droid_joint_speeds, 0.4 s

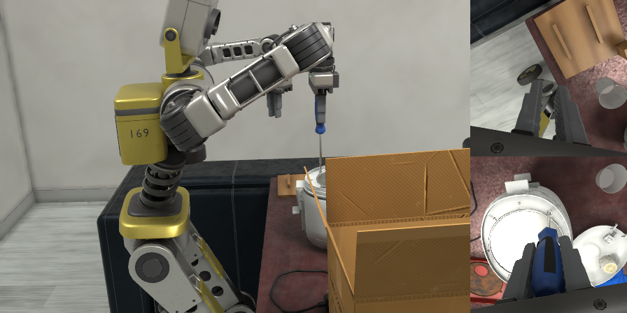R joints 120 6 -102 89 -58 84 79, 378 45 323, -3 -1 -100, 2 100 -1, 24. L joints 96 96 -87 127 96 -99 74, 290 390 243, -1 0 -100, 69 -73 0, 15. Torso joints 394. Base. Camera 128 -1618 817, 1 94 -33, 100 -4 -7

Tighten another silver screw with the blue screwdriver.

[-0.25, 0.07, 0.29, 0.05, -0.27, 0.20, -1.92, 1.00, 0.00, 0.00, 0.00, 0.00, 0.00, 0.00, 0.00, 0.87, 0.001, 0.000, 0.000, 0.000]
